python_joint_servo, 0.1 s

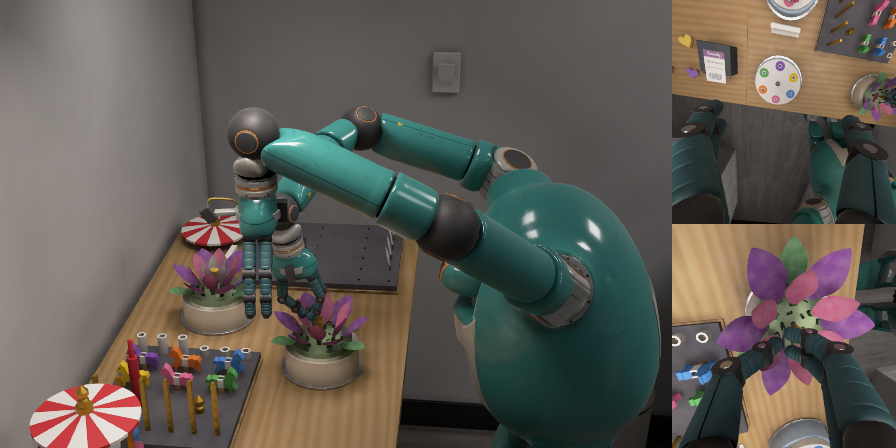R joints 118 35 -100 81 -57 83 68, 451 -33 138, -19 -8 -98, -98 13 18, 0, tips 0 -9 145, 12 8 147, -12 8 147. L joints 141 67 -109 52 -60 114 -79, 489 375 440, 0 1 -100, 0 -100 -1, 126, tips 0 75 145, 12 -74 147, -12 -74 147. Torso joints 475. Base. Camera 344 1600 1148, 2 -89 -45, -100 -2 -2
right.servo_j([2.056, 0.610, -1.748, 1.409, -0.997, 1.441, 1.190])
right.gripper.move(0.000)
right.move_thumb(0.000, -0.009, 0.145)
right.move_index(0.012, 0.008, 0.147)
right.move_middle(-0.012, 0.008, 0.147)
left.servo_j([2.453, 1.172, -1.906, 0.911, -1.039, 1.986, -1.376])
left.gripper.move(0.126)
left.move_thumb(0.000, 0.075, 0.145)
left.move_index(0.012, -0.074, 0.147)
left.move_middle(-0.012, -0.074, 0.147)
torso.move(0.475)
base.move(0.000, 0.000, 0.000)

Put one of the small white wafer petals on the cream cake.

right.servo_j([2.024, 0.684, -1.728, 1.482, -1.006, 1.365, 1.175])
right.move_thumb(0.000, -0.005, 0.143)
right.move_index(0.012, 0.005, 0.146)
right.move_middle(-0.012, 0.004, 0.145)
left.servo_j([2.453, 1.172, -1.906, 0.910, -1.040, 1.986, -1.377])
